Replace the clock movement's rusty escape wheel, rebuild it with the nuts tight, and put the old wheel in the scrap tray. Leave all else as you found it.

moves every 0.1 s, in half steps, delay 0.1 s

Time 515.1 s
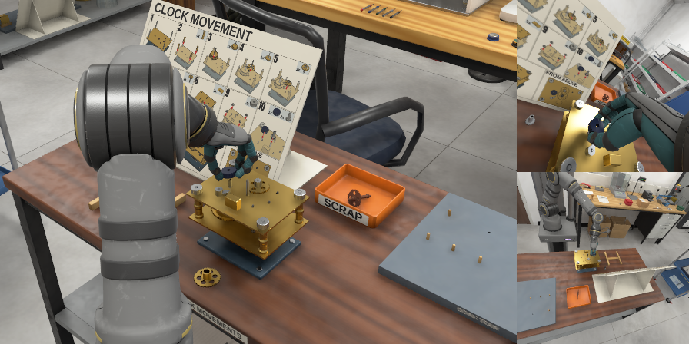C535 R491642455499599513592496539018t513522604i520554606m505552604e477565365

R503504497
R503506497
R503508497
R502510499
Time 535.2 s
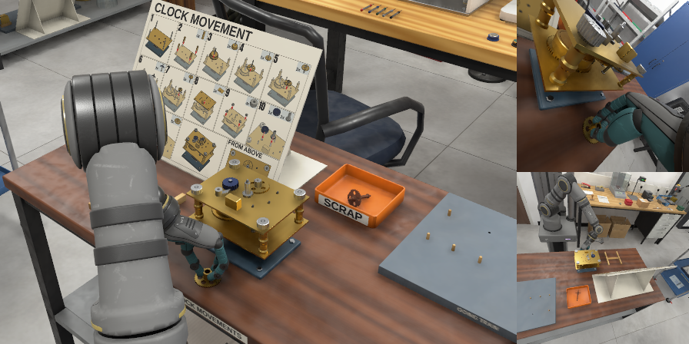C535 R482671429506600499598494483006t513529604i521548606m505547605e470573377

R502472499
R502448499500494500500
R502430499500482500500
R502406499500466500500
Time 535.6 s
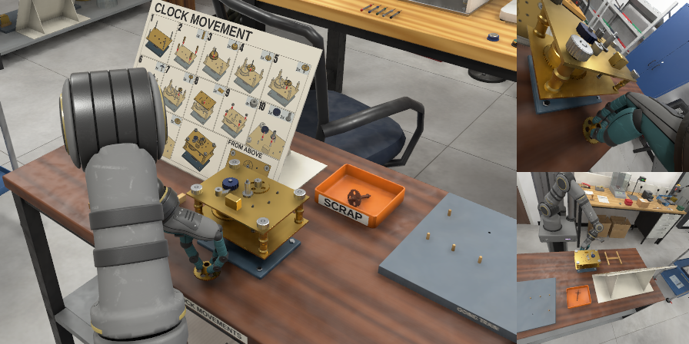C535 R482666430506600499599494485006t513529605i521548606m505547605e470571375

R504382499500448500500
R507362502500432500500
R511354507500422500500
R528376529497418499500
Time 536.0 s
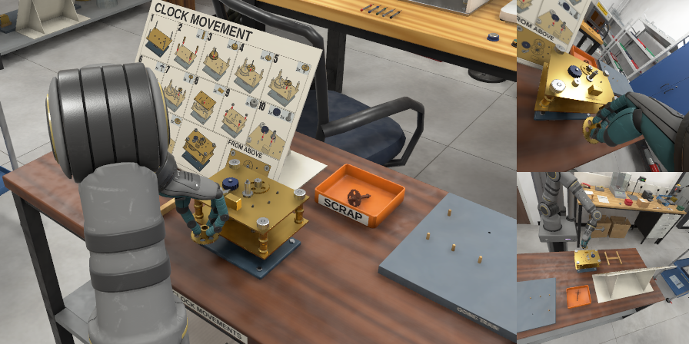C535 R483643430505600502597494522006t513529605i521548606m505547605e474561354

R556418564499416498500
R579460590499420498500
R586488598500426500500
R570508581500442500500
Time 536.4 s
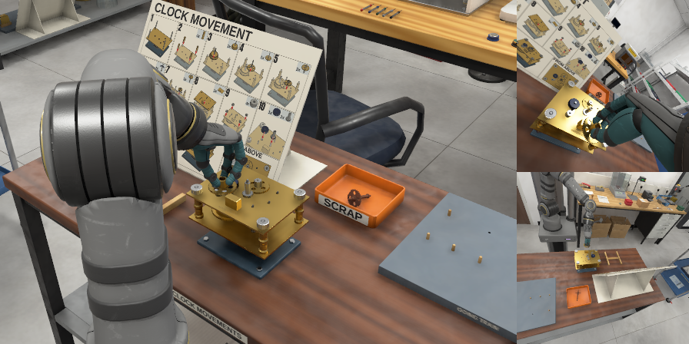C535 R491633441505600503580494560006t513529605i521548606m505547605e476560347

R545524549502460499500
R522528522
R508522506
hold
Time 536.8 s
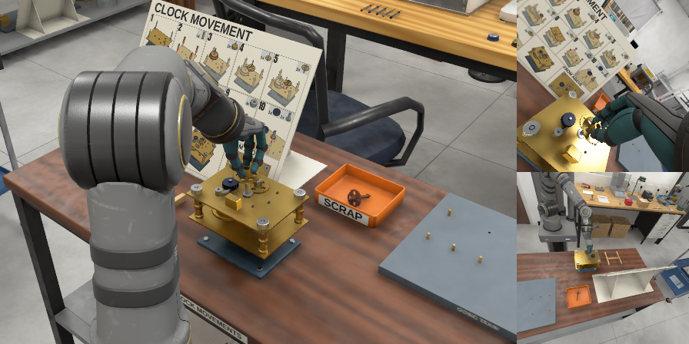C535 R498636449504600504564494576006t513529605i521548606m505547605e478561352

R502504499501498502500
hold
hold
R502500499500500500500
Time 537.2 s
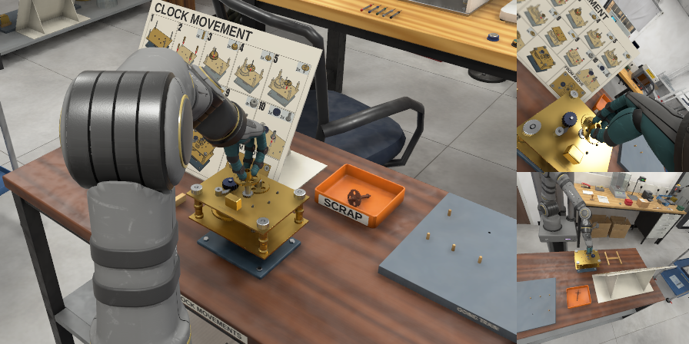C535 R498637449504600505564494577006t513529605i521548606m505547605e478561353

hold
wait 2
R502502499
R502506499
R502508499
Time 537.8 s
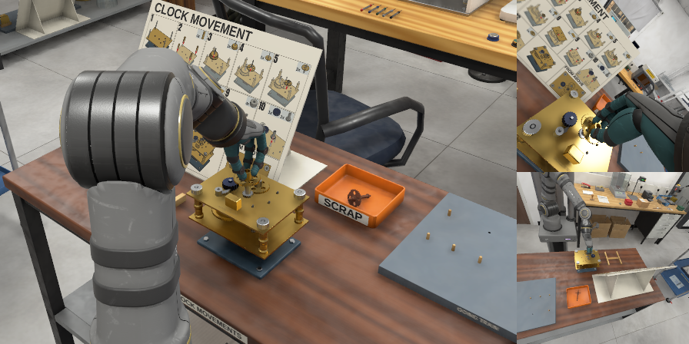C535 R498637449504600505564494577006t513529605i521548606m505547605e478561353

R502508499501500502500
R505506496507500510500
R509504495517500520500
R510502493524500528500
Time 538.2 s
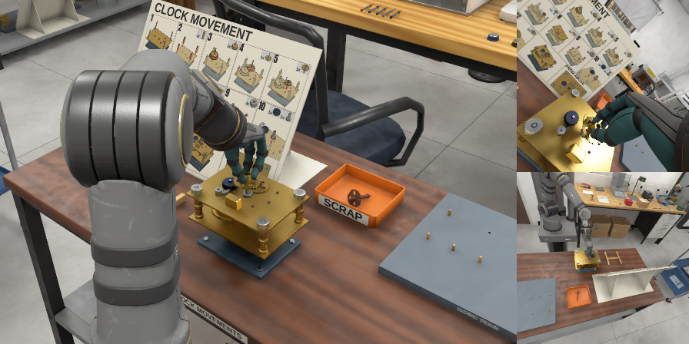C535 R498638449502600505564494577006t513529605i521548606m505547605e479561353

R512502492524500530500
R508504493517500522500
R505504496510500512500
R502504499
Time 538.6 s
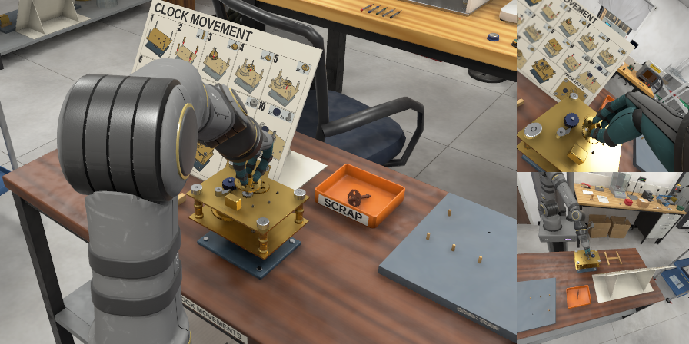C535 R499639448487597518565494576006t513529605i521548606m505547605e479560349

R501502502
R497502503496500495500
R496502506491500490500
R494502506487500485500
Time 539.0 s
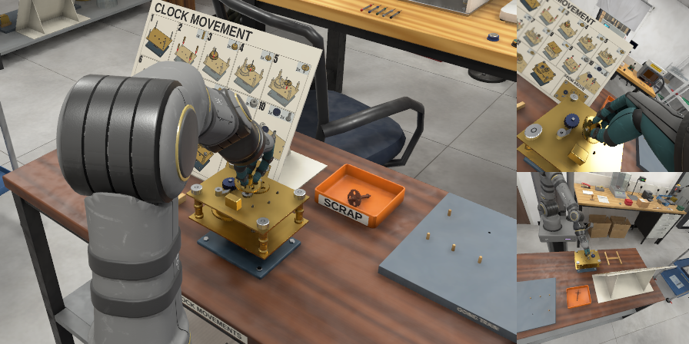C535 R499639448487597519565494576005t513529605i521547606m505547605e479560349

R496502506486500481500
R496500506486500481500
R497500505486502481500
R499500503486502483500
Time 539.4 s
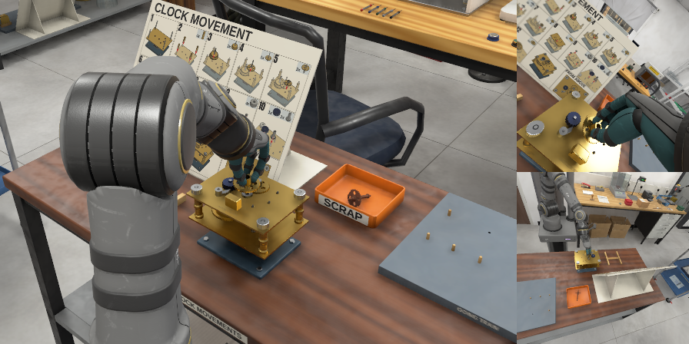C535 R498640449497599511564494577005t513529605i521547606m505547605e479561352

R501500502489500487500
R502504499
R502508499
R501512497
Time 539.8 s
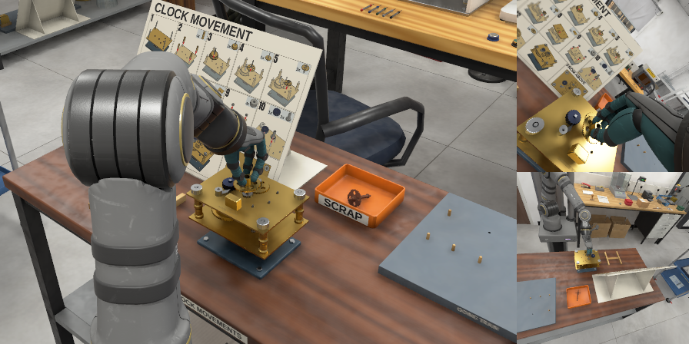C535 R498640449504600505564494577005t513529605i521547606m505547605e479561354

R502512499
R502512499
R502512499
R502514499
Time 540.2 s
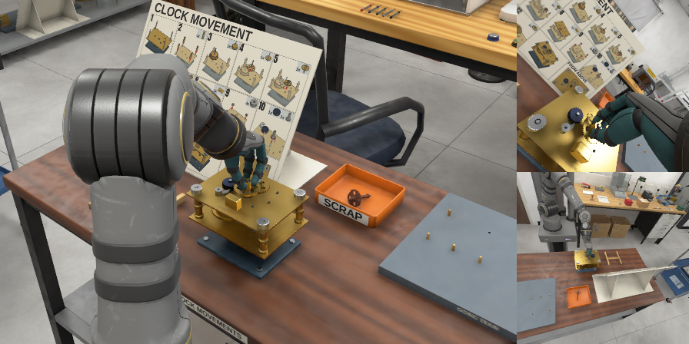C535 R498642449504600505564494577005t513529605i521547606m505547605e479561355

R502512499
R503508501
hold
hold
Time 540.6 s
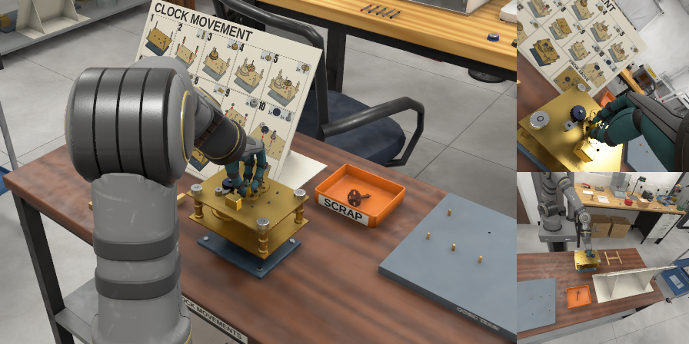C535 R498644449504600505564494577005t513529605i521547606m505547605e479562356

hold
hold
hold
R504500499
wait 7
Rt500504499i499497499m500498499
Rt500501500i500499500m500499500
Rt500499500i500501500m500501500
R502498499t500498500i500502500m500502500
R502480499t500498500i500503500m500503500
R499460498t500501500i500499500m500499500
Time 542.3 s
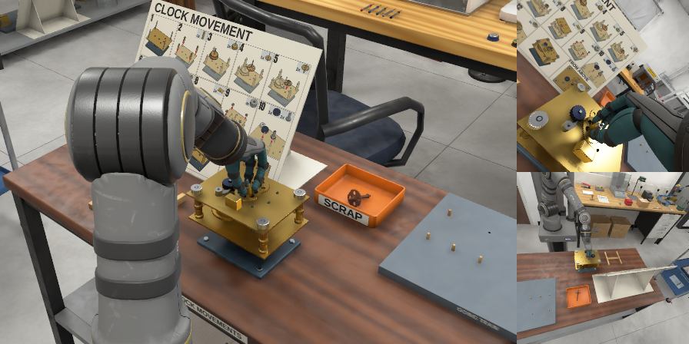C535 R498644449504600505564494577008t513528605i521549606m505548606e479562356

R495442483t500496500i500504500m500504500
R487434466t500498500i499503500m500503500
R477430442t500493500i499508500m500508500
R470430426t500499500i499502500m500502500
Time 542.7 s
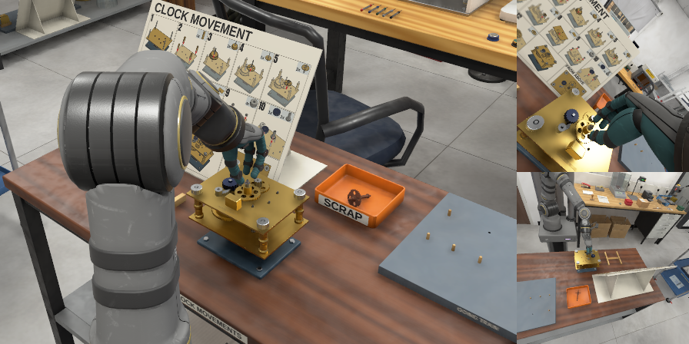C535 R497636447504600505564493577014t512525605i521552606m505552606e478560350

R467430416t500495500i500505500m500506500
R466432414t500499500i500501500m500501500
R469438422t500493500i500506500m500506500
R473448435t500489500i500511500m500510500
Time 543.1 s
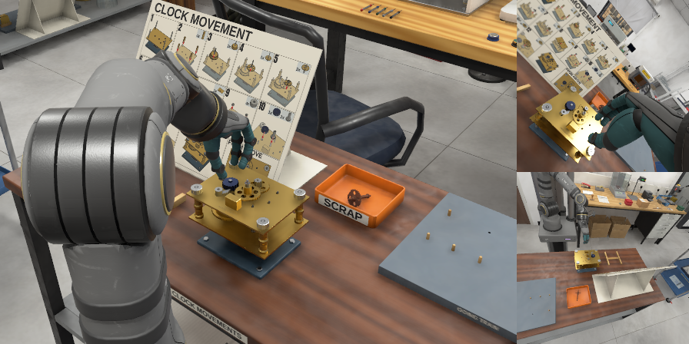C535 R492624434504600506564493577023t512521605i520557606m505557606e477559333

R483466459t500487500i500513500m500513500
Ri500509499
Rt501496499
R502498499
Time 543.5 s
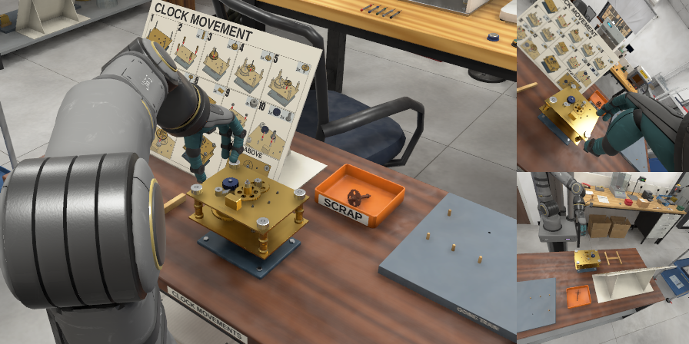C535 R488618425504600505564493577047t512509605i520569606m505569606e477560323

Ri500501500
hold
hold
hold
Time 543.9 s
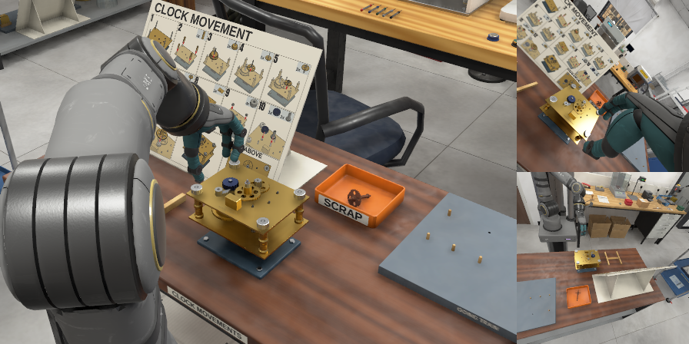C535 R488617425504600505564494577049t513509604i520570605m505570606e477560323

hold
hold
hold
hold
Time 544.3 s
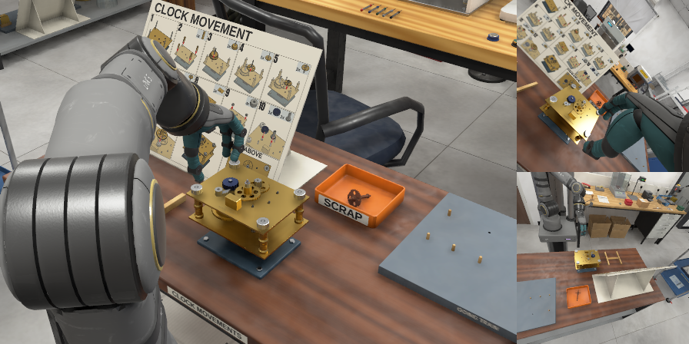C535 R488617425504600505564494577049t513509604i520571605m505570606e477560323

done
